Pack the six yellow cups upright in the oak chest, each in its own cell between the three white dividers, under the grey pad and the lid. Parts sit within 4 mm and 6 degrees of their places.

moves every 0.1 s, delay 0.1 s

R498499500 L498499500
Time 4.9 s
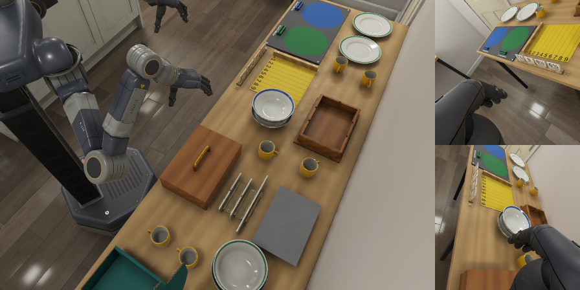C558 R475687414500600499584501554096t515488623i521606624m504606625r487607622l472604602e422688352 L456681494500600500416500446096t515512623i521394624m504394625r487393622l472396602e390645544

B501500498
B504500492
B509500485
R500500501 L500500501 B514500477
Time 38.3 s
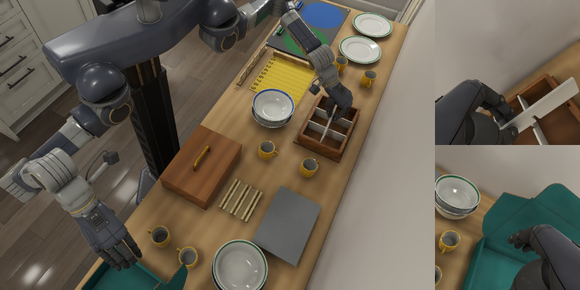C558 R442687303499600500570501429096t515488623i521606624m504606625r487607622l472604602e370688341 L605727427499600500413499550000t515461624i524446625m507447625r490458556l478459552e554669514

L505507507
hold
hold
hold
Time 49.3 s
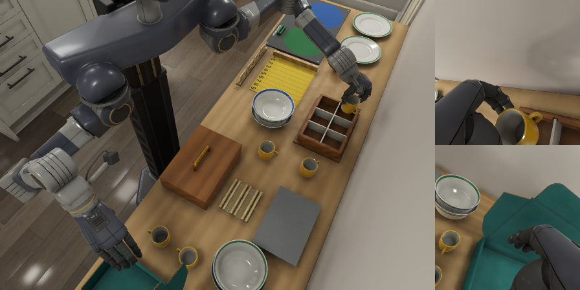C558 R442687303499600500570501429096t515488623i521606624m504606625r487607622l472604602e370689341 L624724442501600500403501475049t515488625i524423625m506424625r490457556l478459551e561660504

L499504501499499500500
L500509501499497501500
L500515501
L499518500
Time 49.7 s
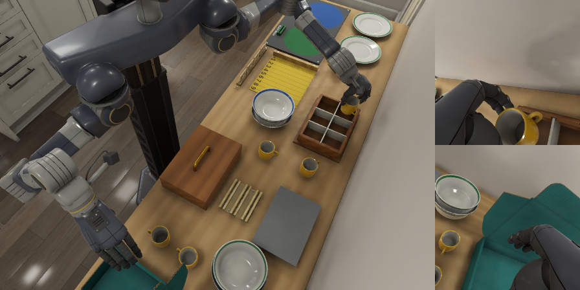C558 R441687303499600500570501429096t515488623i521606624m504606625r487607622l472604602e370689341 L624726442500600500404500473049t515487624i524423625m506423625r490457556l478459551e561662504

L499520500
L499518501e502507498
L499515501
L500510501
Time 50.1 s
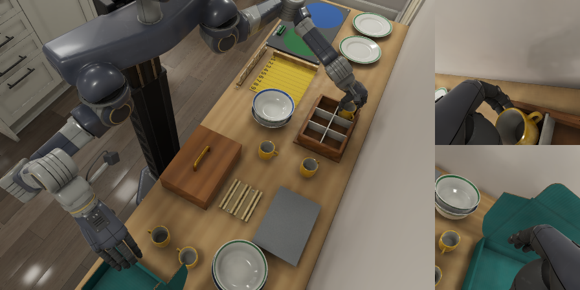C558 R442687303499600500570501429096t515488623i521606624m504606625r487607622l472604602e370689341 L624735442499600500404499472049t515487624i524423625m506423625r490457556l478459551e562666503

L499505500
hold
hold
Li498508499
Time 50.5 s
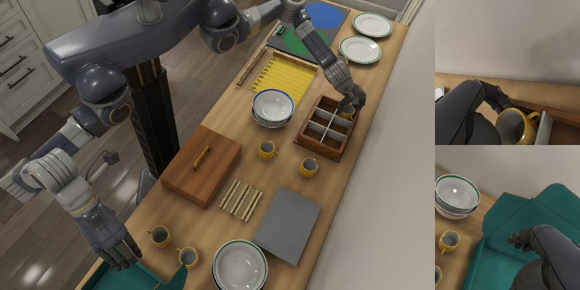C558 R441687303499600500570501429096t515488623i521606624m504606625r487607622l472604602e370689341 L624737442500600500404500472049t515487624i524423625m506423625r490457556l478459551e562668503

Lt501489499i499506499m500505499
Lt500496500i500502500m500502500
L500499501t500501500i500499500m500499500
L500498501t500502500i500498500m500498500
L499497501t500503500i500496500m500496500
L499490501t500504500i500496500m500496500
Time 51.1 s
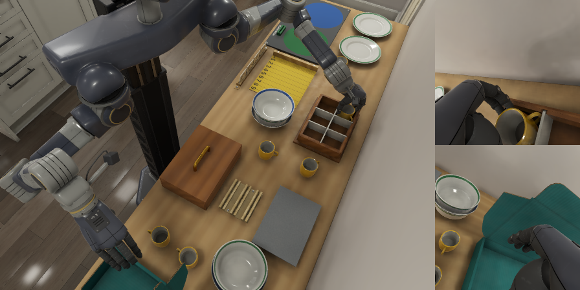C558 R442687303499600500570501429096t515488623i521606624m504606625r487607622l472604602e370689341 L624737442500600500404499472055t515490624i524420625m506421625r490457556l478459551e562667503

L498483499t500510500i500488500m500488500r500501502l500501501
L492480491500506500500t500511500i500485500m500485500r500502506l501502505
L484481481500513500500r500501504l500501504e499489501
L474487468500521500500e500491500
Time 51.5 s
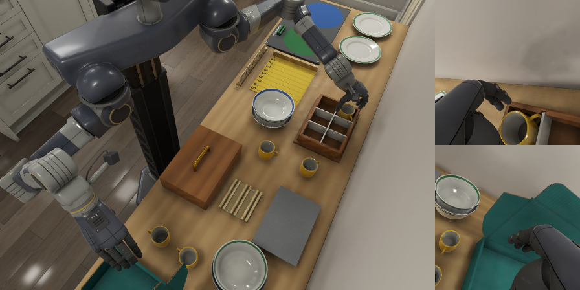C558 R442687303499600500570501429096t515488623i521606624m504606625r487607622l472604602e370689341 L622730439500600500402499478079t515500625i524406626m506407625r490459560l478460554e562665503

L466493457500528500500r500500502l500500502e502494497
L462498451500532500500e505497491
L461500449500532500500r500500502e507500489
L461500450499532500500r500500502l501500502e508502486
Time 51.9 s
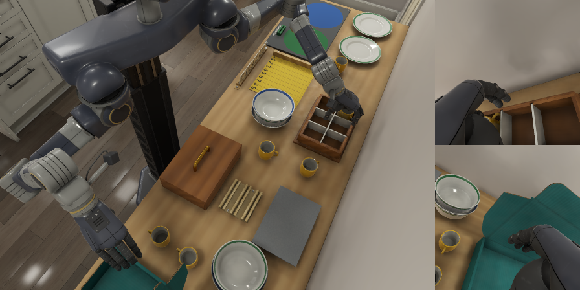C558 R441687303499600500570501429096t515488623i521606624m504606625r487607622l472604602e370689341 L608728420500600500402500521083t515502624i524404625m506404625r490459563l478460557e563662502

L461500450499532500500r500500502e510502482
L461501451499532500500r500500502e511501477
L462502451500532500500l500500501
L465502456500530500500r500501501l500501501
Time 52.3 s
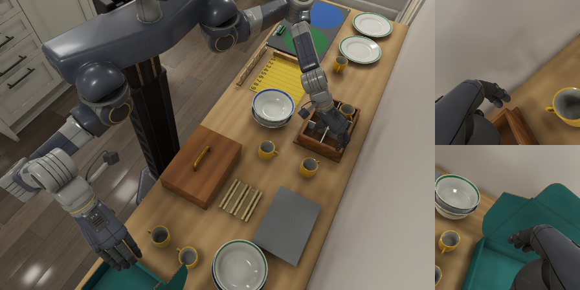C558 R441687303499600500570501429096t515488623i521606624m504606625r487607622l472604602e370688342 L591728397500600500423500564083t515502624i524404625m506404625r490459565l479460559e567662494

L470502461499526500500r500501501
L478503472499518500500e507504480
L486503483499511500500e504500485
L493503493499505500500e501501493
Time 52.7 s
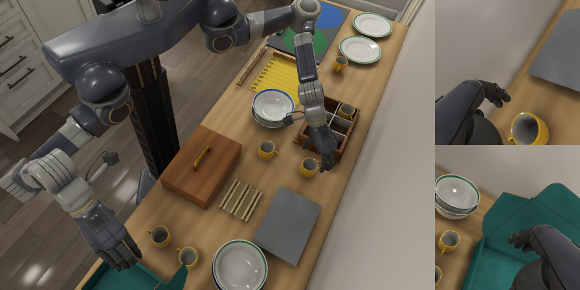C558 R441687302499600500570501429096t515488623i521606624m504606625r487607622l472604602e370688342 L579729382500600500449500586083t515502624i524404625m506404625r490460566l478461560e571664483

hold
hold
L501498502500500500500
L500500502
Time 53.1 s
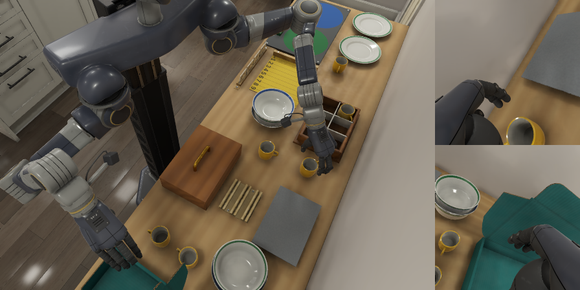C558 R442687302499600500570501429096t515488623i521606624m504606625r487607622l472604602e370689341 L578730381500600499452501587083t515502624i524404625m506404625r490460566l478461560e571664482

hold
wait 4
L500500502
hold
hold
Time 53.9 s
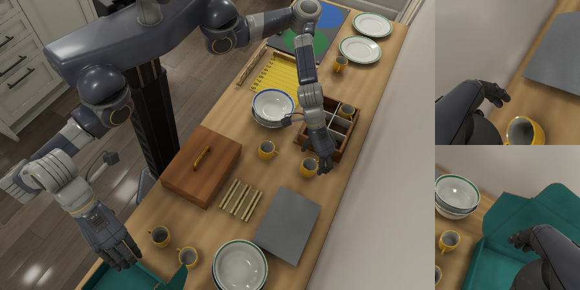C558 R441687302499600500570501429096t515488623i521606624m504606625r487607622l472604602e370689341 L579730381500600500452500587083t515502624i524404625m506404625r490460566l478461560e571664482

hold
L500505501t500492500i499508500m500508500
L501511502t500488500i499512500m500512500
L501516502500501500500t500489500i500512500m500512500
L501518502t500489500i500511500m500511500
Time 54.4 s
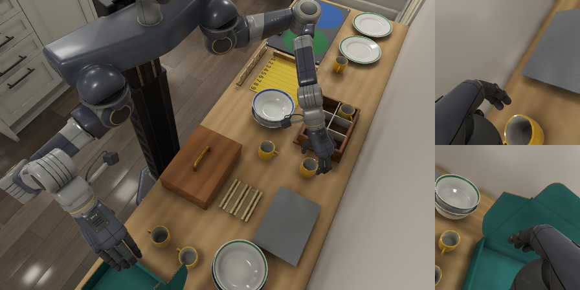C558 R441687302499600500570501429096t515488623i521606624m504606625r487607622l472604602e370689341 L579734381500600500452500588065t515493625i523414625m506414625r490460566l478461560e571667482

L500516502t500492500i500505500m500505500
L499512501t500497500i500504500m500504500
Lt501494499i500504499m500504499
Lt502476496i499513498m500512497r500500497l501499498
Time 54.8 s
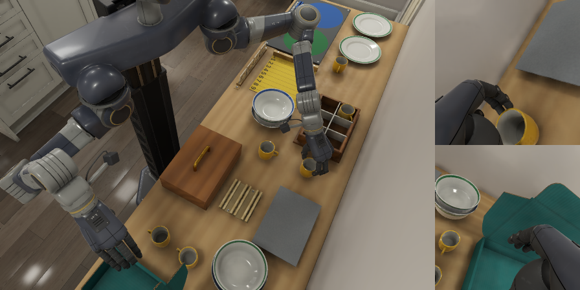C558 R441687302499600500570501429096t515488623i521606624m504606625r487607622l472604602e370689341 L579739382500600500452500588052t515487625i524420626m506421625r490460566l478461560e571671482

Lt504459488i498520496m500519494
Lr500500497l501500497
L500500501t503464490m500518495r500500497l501500497
Lt502471493i498516497m500515496r500500497
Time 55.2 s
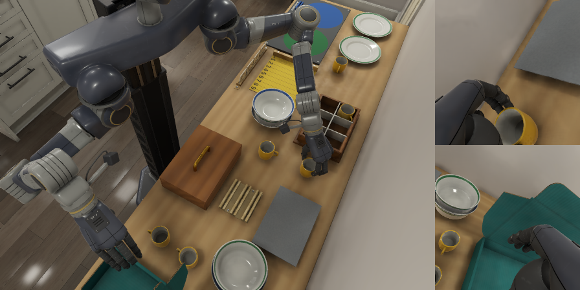C558 R441687302499600500570501429096t515488623i521606624m504606625r487607622l472604602e370689341 L579740381500600500452500588047t515485624i524422625m506422625r490460563l479461557e571671482

Lt501478496i499512499m500512498r500500497l500500498
Lt501484498i499509499m500509499r500500497l500500498
Lt501489499i499507500m500507499l500500498
Lt501491499i499506499m500505499r500499498l500499498
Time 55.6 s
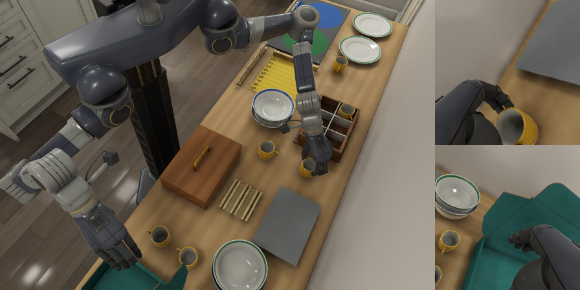C558 R441687302499600500570501429096t515488623i521606624m504606625r487607622l472604602e370689341 L579740381500600500452500588048t515486624i524422625m506422625r490460559l479461554e571671482

L499499501t500494499i499504499m500503499
Re501500499 L500491502t500494500i499503500r499498500l500499500e501490499
L502479504t500490499i499505500m501505499
L510466512500503500500t501484498i499508499m500507498r500499500
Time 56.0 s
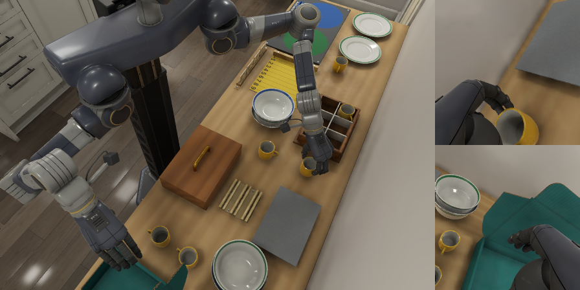C558 R442687302499600500570501429096t515488623i521606624m504606625r487607622l472604602e370689341 L580736382500600500452500588050t515487624i524422626m506423625r490458558l478459553e571667483

L520460522500506500500t501479497i499510498m500509498r500499499l500499499
L532466535500508501500t501480497r500499498
L541478544500511501500t501482498i499509499
L542489546500512500500t501483498i499508499m500508499l500500499
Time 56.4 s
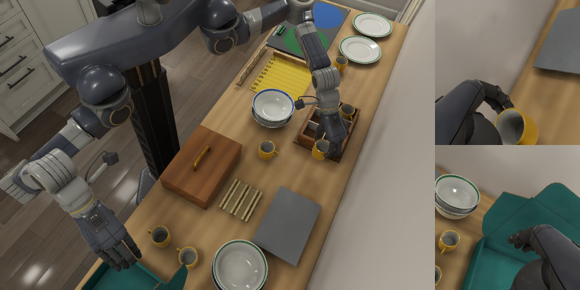C558 R441687302499600500570501429096t515488623i521606624m504606625r487607622l472604602e370689341 L593722396500600500463500593049t515487624i524423625m506423625r490457557l478458552e566663496

L538497541500511500500t501484498m500507499e490517520
L527503529500508500500t501486498e494514510
L515507517500505500500t501487498i498507499m501506498e498511503
L505506508t501488499
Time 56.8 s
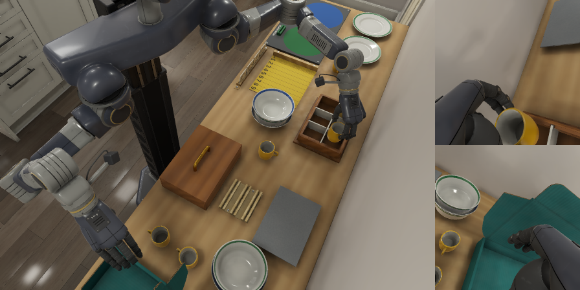C558 R442687303499600500570501429096t515488623i521606624m504606625r487607622l472604602e370689341 L605723409499600500474500597049t515487624i524423625m506423625r490457556l478458551e563670502

Lt501488499i499506500
L499498500t501486498i499507499m500506499
Lt501484498i499508499m500507499
hold
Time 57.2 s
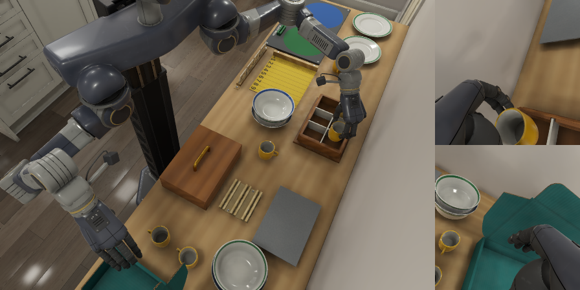C558 R442687303499600500570501429096t515488623i521606624m504606625r487607622l472604602e370689341 L605724409499600500475500597049t515487624i524423626m506423625r490457556l478458551e563670502

Lt501485498i499507499
L499502501t501487498m500506498
L499507500500500499500t501487499
L499512500t501488499i499506499m500506499
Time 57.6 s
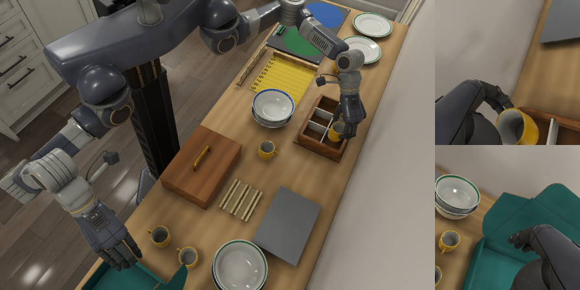C558 R442687303499600500570501429096t515488623i521606624m504606625r487607622l472604602e370689341 L605725409499600500475500597049t515487624i524423626m506423625r490457556l478458551e563670502

L499517500t501487499
L499520501t501485498i499507499m500506499
L499519501
L500517501e500508498
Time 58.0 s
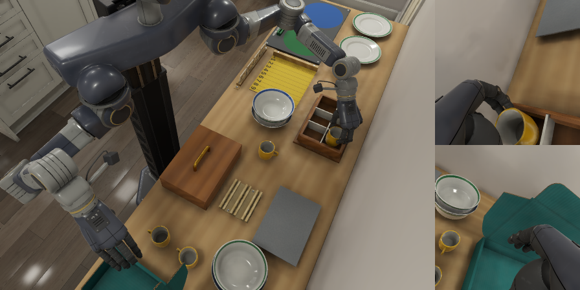C558 R442687303499600500570501429096t515488623i521606624m504606625r487607622l472604602e370689341 L605733409500600500475500597049t515487624i524423625m506423626r490457556l478458551e562676502

L500513501t501486498e501505497
L499508500e500503499
Lt501487498i499507499
Lt501487499
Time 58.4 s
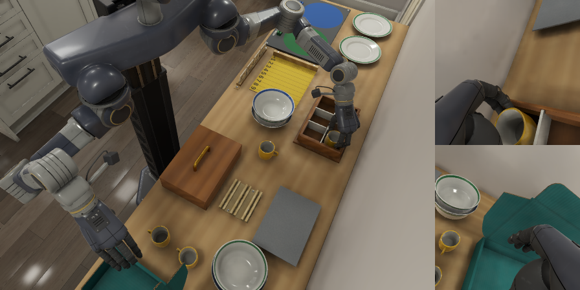C558 R442687303499600500570501429096t515488623i521606624m504606625r487607622l472604602e370689341 L605737409500600500475500597049t515487624i524423625m506423625r490457556l478458551e562677501

hold
hold
Lt500493500i499503500m500503500
L500499501t500499500i500499500m500500501
L500498501t500501500i500498500m500498500
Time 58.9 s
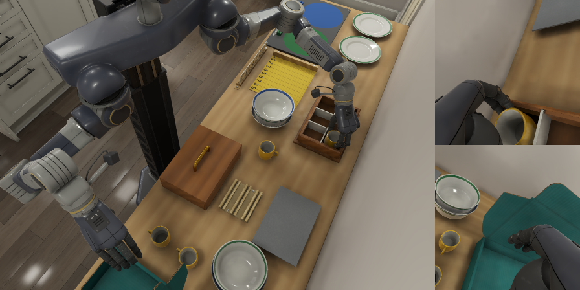C558 R441687303499600500570501429096t515488623i521606624m504606625r487607622l472604602e370689341 L605737409500600500475500597050t515488625i524422625m506423626r490457556l478458551e562677501

L499497501t500502500i500497500m500497500
L499490501t500504500i500497500m500496500
L497482499t500507500i500492500m500492500r500501502l500500501
L485480492499502500500t500514500i500485500m500485500r500501504l500500503
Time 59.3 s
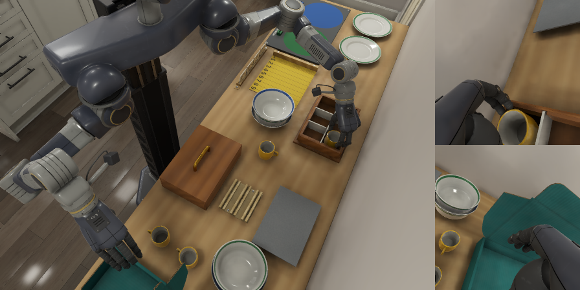C558 R442687303499600500570501429096t515488623i521606624m504606625r487607622l472604602e370689341 L605733409500600500475500597060t515492625i524417626m506417626r490458557l478458551e562675502

L471482484499504500500t500510500l500501503e503487497
L457486476500506500500m500492499r500501506l501502505e505484494
L446490469500507500500l501501503e508485488
L441494466500507500500r500501505l500500503e511486481
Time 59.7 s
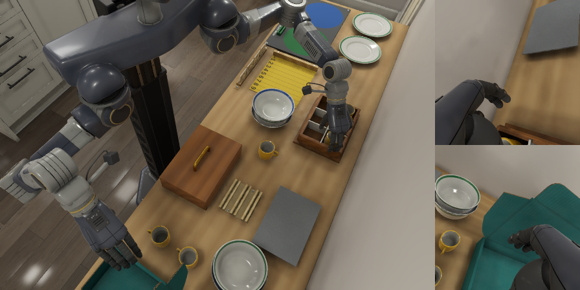C558 R441687303499600500570501429096t515488623i521606624m504606625r487607622l472604602e370689341 L588727399500600500483500598083t515502625i524405626m506404625r490459563l478460557e564669499

L440496466500508500500r500500502l500500502e513489474
L440497466500508500500r500500502e514492469
L440497466500507500500e514492462
L440498466500508500500l501500501e514493458
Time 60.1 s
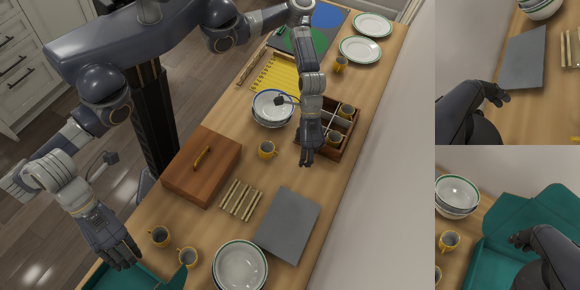C558 R441687302499600500570501429096t515488623i521606624m504606625r487607622l472604602e370689341 L565726385501600500493500600083t515502625i524405625m506404625r490459566l478460558e569665491

L440498466500508500500e512496451
L441498466499507501500l501501501e509497448
L440500467499507501500e504501442
L441499466499508500500e499502438
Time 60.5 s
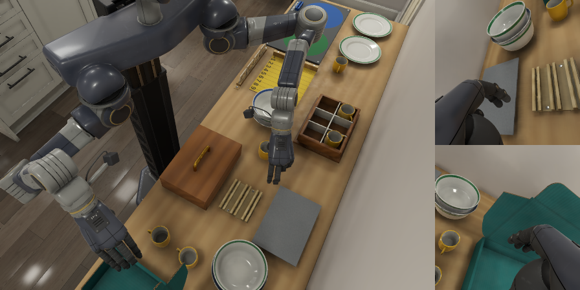C558 R441687302499600500570501429096t515488623i521606624m504606625r487607622l472604602e370689341 L539726370500600500504500600083t515502625i524405625m506404625r490460566l479461560e574663470

L441499466500508500500e493503435
L441499467500508500500e488503437
L440499467499508500500e481503437
L440500467499508500500e476505440
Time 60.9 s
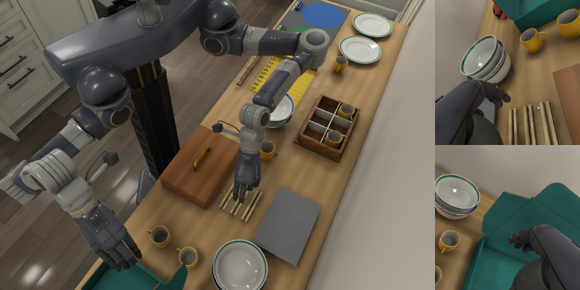C558 R441687302499600500570501429096t515488623i521606624m504606625r487607622l472604602e370689341 L510725352501600500518500598083t515502625i524405625m506404625r490460566l479461560e569664435

L441501467500507501500e470507442
L441501467500507501500e465507446
L441501467499508500500e460504450
L440503467499508500500e455506454
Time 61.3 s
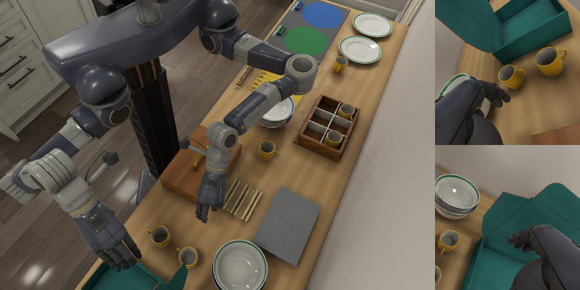C558 R441687302499600500570501429096t515488623i521606624m504606625r487607622l472604602e370689341 L487726339500600501528499596083t515502625i524405625m506404625r490460566l479461560e558665416

L441502467499508500500e452506459
L446504470499507500500e452507466
L453505473499506500500e454509473
L466506481499505501500e465509482
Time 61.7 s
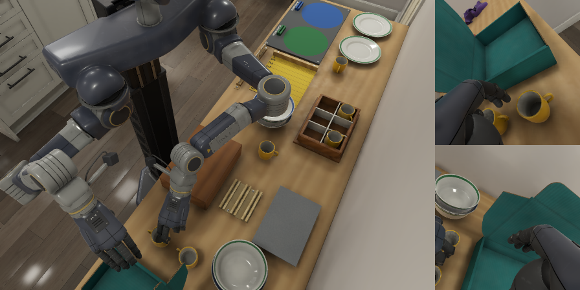C558 R441687302499600500570501429096t515488623i521606624m504606625r487607622l472604602e370689341 L462728325501600501538499592083t515502625i524404625m506404625r490460566l479461560e538668398

L479507489499503501500
L492505495
hold
L501499501499500500500
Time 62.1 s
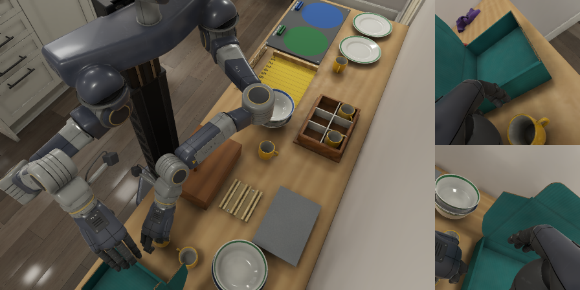C558 R441687302499600500570501429096t515488623i521606624m504606625r487607622l472604602e370689341 L454731320500600501541499591083t515502625i524404625m506404625r490460566l479461560e527671393

hold
L500500501t500497500i500504500m500504500
L500505501t500489500i500512500m500512500
L499511502500501500500t500489500i500512500m500512500
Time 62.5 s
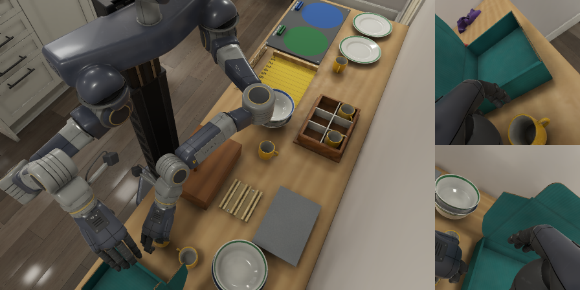C558 R441687302499600500570501429096t515488623i521606624m504606625r487607622l472604602e370689341 L454731320500600500542500591074t515498625i524410626m506409625r490460566l479461560e527671393

L499515502t500490500i500511500m500512500
L500517501t500490500i500505500m500505500
L500516502t500497500i500505500m500505500
L500511502499500500500t500502500m500504500
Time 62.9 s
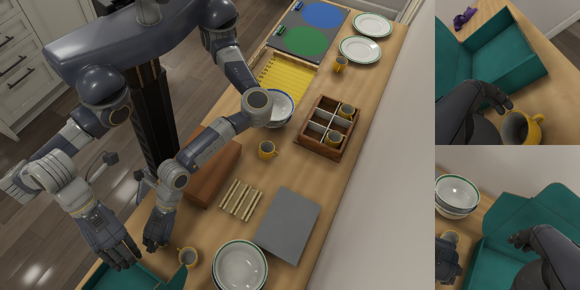C558 R441687302499600500570501429096t515488623i521606624m504606625r487607622l472604602e370689341 L454738320500600500542500591052t515487625i524420626m506420625r490460566l479461560e526676393

L500506501t501490499i499506499m500506499r500500499l500500499
Lt502471494i498514497m500513496r500500497l500500498
Lt504455486i498521495m500519493l501500497
Lt503461489i498519496m500517495r500500497
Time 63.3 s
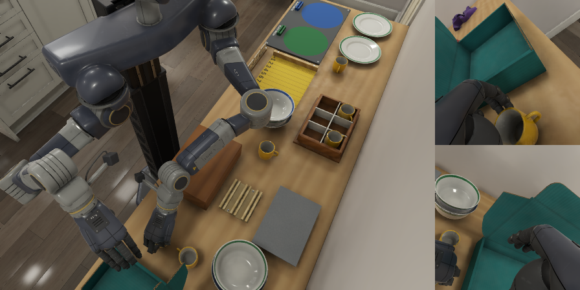C558 R441687302499600500570501429096t515488623i521606624m504606625r487607622l472604602e370689341 L454740320500600500542500591048t515486624i524423625m506423624r490460565l479461558e526677393

Lt502468492i498515497m500514496r500500497l501500497
L500499502t502476495i498511498m500510498r500500497
Lt501484498i499507499m500507499r500500497l500500498
Lt501490499i499505500m501504500r500500497l500500498
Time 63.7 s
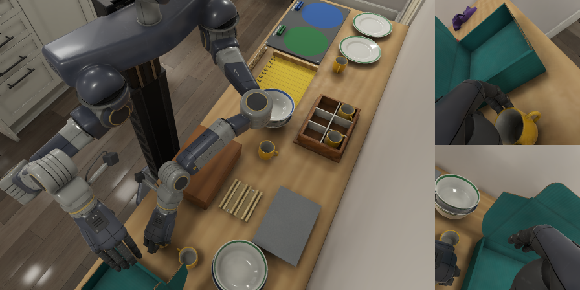C558 R441687302499600500570501429096t515488623i521606624m504606625r487607622l472604602e370689341 L454740320500600500542500591048t515485624i524423625m506422625r490460561l479461555e526677393

Lt500494499i499503500m501503499l500500498
Lt500496500i499502500m500501500r500499497l500499498
L500498501t500494499i499504499m500503499
L501490502t501489499i499506499m500505499l500499499e502493500
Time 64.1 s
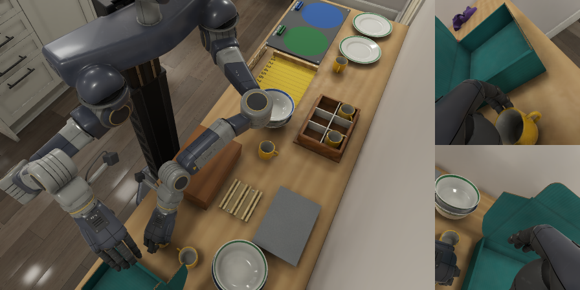C558 R441687302499600500570501429096t515488623i521606624m504606625r487607622l472604602e370689341 L454740320500600499542500591051t515487624i524422625m506421625r490459558l479460552e526677393

L503479503t501481497i499509499m500509498r499498499l500499500e504488500
L512468509500499500500t501477497i499511499m500510498l500499500e515483505
Re500501500 L523460516500497500500t502475495i499514498m500513497l500499499e526477511
L537462525500495500500t501477496r500499499e537478520
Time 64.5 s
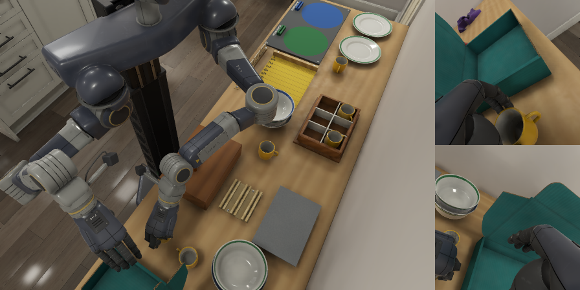C558 R441687302499600500570501429096t515488623i521606624m504606625r487607622l472604602e370689341 L458730322500600499541501591048t515486624i524422625m506422625r490458557l478459552e529672394

L546468531500494500500t501481497i499511498m500510498e545480528
L552475535500494500500t501483498i499509499m500509499e545482534
L553481536501494500500t501486498i499508499m500507499e545488540
L554486537501493500500t501488499i499507500m501506499e542491545
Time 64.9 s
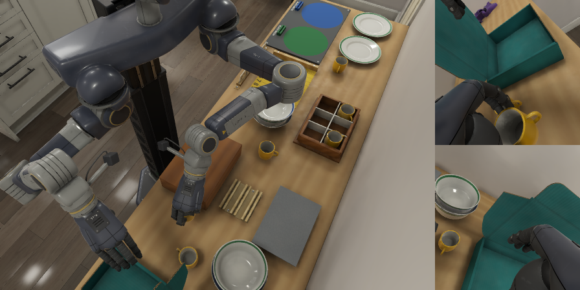C558 R441687302499600500570501429096t515488623i521606624m504606625r487607622l472604602e370689341 L478717335500600499533501594049t515486624i525423625m506423625r490457556l478459551e548662405

L555488537501493500500t501490499i499506499e539491550
L556492538501493500500t501491499m500505499e535497554
L556493538501493500500t500492499i499505499e530497558
L556496538501493500500t501490499e524500560
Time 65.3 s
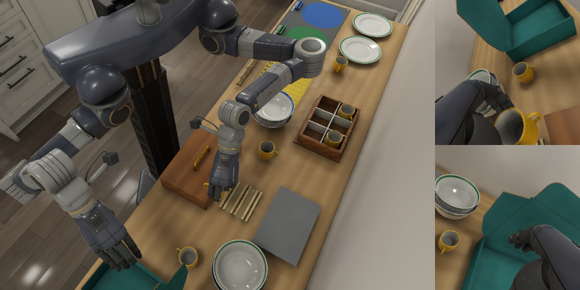C558 R441687302499600500570501429096t515488623i521606624m504606625r487607622l472604602e370689341 L502713351500600499523501597049t515487624i525423625m506423625r490457556l478459551e565659427

L556497537500494500500t501487498i499506499m500506498e518502563
L555497537500494500500t501484498i499507499m500507498e512503564
L555498538501493500500i499508499e506504564
L555499537501493500500e501507564
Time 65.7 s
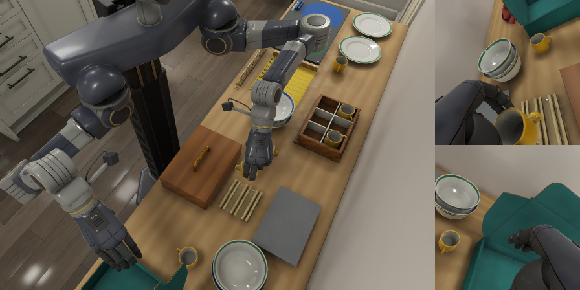C558 R441687302499600500570501429096t515488623i521606624m504606625r487607622l472604602e370689341 L526712367500600499513501599049t515487624i524423625m506423625r490457556l478459551e573660455

L555500537500493500500e495510562
L556500537500493500500e490510558
L556501537500493500500e486510551
Re500501499 L556501536501493500500e484510544
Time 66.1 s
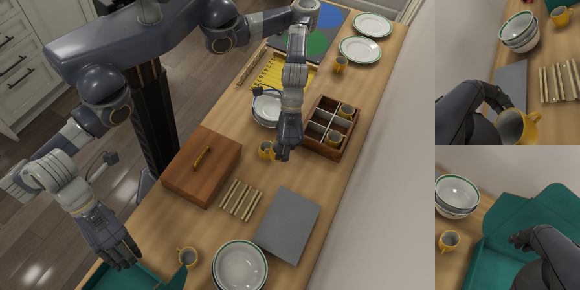C558 R441687302499600500570501429096t515488623i521606624m504606625r487607622l472604602e370689341 L551712383500600499502501600049t515487624i525423625m506423625r490457556l478459551e571664482

L555502536501493500500e485510537
L555502537500493500500t501486498i498507499e484511530
L555503537500493499500e485512525
L555504537501493499500t501486499e488511518
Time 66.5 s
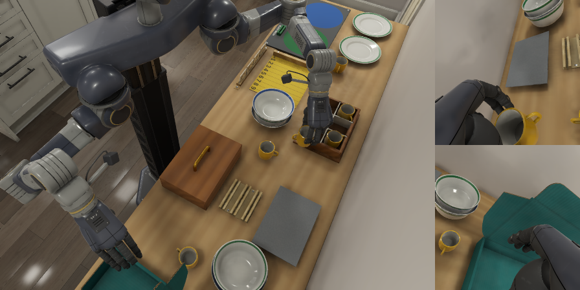C558 R441687302499600500570501429096t515488623i521606624m504606625r487607622l472604602e370689341 L575713398499600499492501600049t515487624i524423625m506423625r490457556l478459551e564669500

L554505536500494500500e490510514
L554507536500494500500e493509509
L553510536500493499500e496509504
L548513532500494499500e499508500
